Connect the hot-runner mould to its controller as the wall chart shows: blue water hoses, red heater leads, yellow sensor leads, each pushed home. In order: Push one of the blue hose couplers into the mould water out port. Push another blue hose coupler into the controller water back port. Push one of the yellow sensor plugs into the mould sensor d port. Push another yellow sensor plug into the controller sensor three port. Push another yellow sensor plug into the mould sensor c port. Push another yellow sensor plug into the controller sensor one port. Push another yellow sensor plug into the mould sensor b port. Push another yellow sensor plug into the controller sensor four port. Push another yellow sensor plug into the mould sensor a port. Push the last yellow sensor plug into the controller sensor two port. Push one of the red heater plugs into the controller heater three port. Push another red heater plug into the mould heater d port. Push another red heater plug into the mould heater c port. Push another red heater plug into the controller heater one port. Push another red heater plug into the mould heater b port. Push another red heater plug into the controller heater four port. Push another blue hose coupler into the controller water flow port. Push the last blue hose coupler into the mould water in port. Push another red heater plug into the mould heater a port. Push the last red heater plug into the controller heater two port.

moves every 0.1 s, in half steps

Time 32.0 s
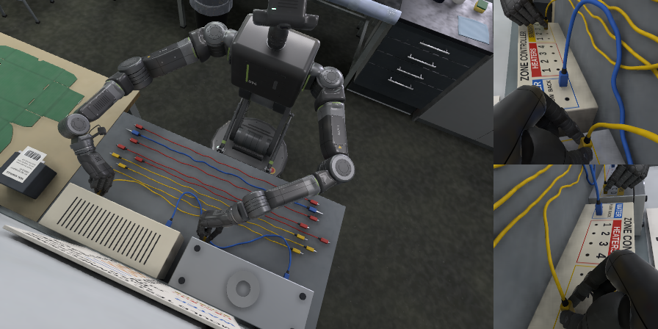C564 R398721319476571434593496462000t518538624i516558626m507545563r490543556l478542551e415697424 L487722280470569434593505462000t518464624i517444626m507455563r490457556l478458551e593692332

R505500509 L507500503
R506500510 L506500505
hold
hold
hold
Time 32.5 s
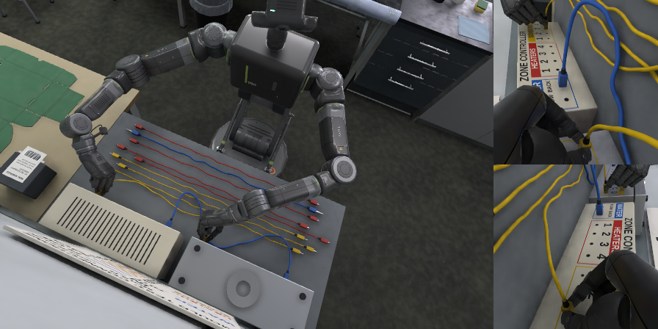C564 R399721319475571434592496461000t516538624i516558626m507545563r490543556l478542551e414697428 L487722280470569434593505463000t516464624i516444626m507455563r490457556l478458551e595691332

R503492504t502517494i503482493 L504494500t501483494i503518493
R503488504t501500500i500499500 L506488501500498500500t501500500i500501500
R504478506499510502500t500499500i500501500 L507478503498488499500t500501500i500499500
R506470510498520504500t500499500i500501500 L509468509496476500500t500501500i500499500
R511460519498534504500t500498499i500501499 L518458518491462500500t500502500i500500499
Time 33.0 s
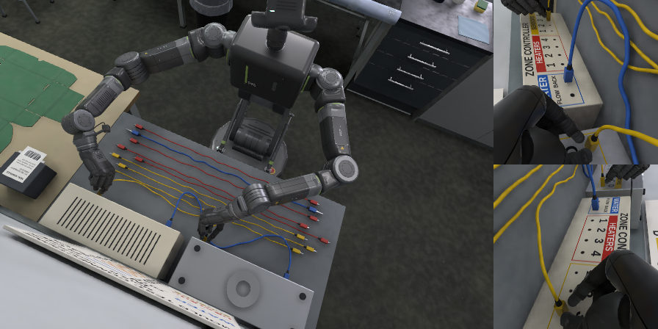C564 R399718320469570436589497454001t516536624i516560626m507545563r490543556l478542551e413696431 L489718281477568430596504472002t517465624i516442626m507455563r490457556l478458551e596689332

R514460527498542504500t500496500i500503500m500499502r500499501l500499501 L532456522490452502500t499505500i499495499m500500502r500501502l500501501
R516460532496548503500t499495500i499504499m500500502r500498504l500498504 L560458518490444502500m500501506r500500504l500500503
R515464538496552503500m500499504l500499503 L587464513493440501500m500501504r500502505l500501503
R514472545498554504500i500501500m500497505r500497504l501498503 L612476507494442499500t499501500m500502505r500500504l501503504e548498506
R512480548499554502500m499498505r500499505l501499504 L624488500496448500500t499500500m500501504r500500502l501502504e558496508
